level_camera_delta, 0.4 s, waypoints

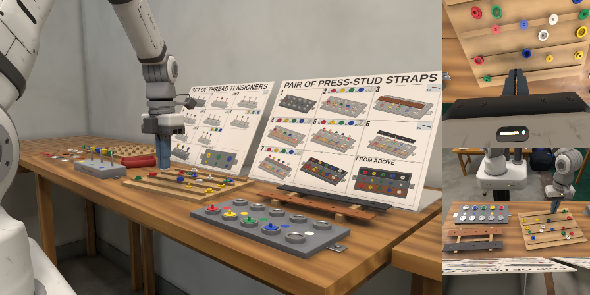R -142 151 841, 0 100 0, 74 0 -67, 3. Camera 212, 0 13 99, 100 2 0

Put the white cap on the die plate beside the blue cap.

R593479365499503500497
